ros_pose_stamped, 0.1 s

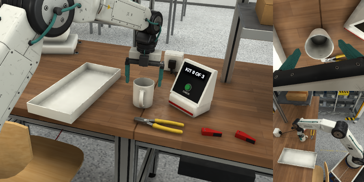R 881 270 99, 0 0 -100, 78 -62 0, 110. Camera 383 -511 551, 45 76 -47, 87 -49 5
pose: {position: {x: 0.8808, y: 0.2702, z: 0.0994}, orientation: {x: -0.901, y: -0.433, z: 0.002, w: 0.002}}
gripper: {position: 0.1100}

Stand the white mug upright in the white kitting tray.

pose: {position: {x: 0.8814, y: 0.2704, z: 0.0732}, orientation: {x: -0.898, y: -0.439, z: 0.002, w: 0.002}}
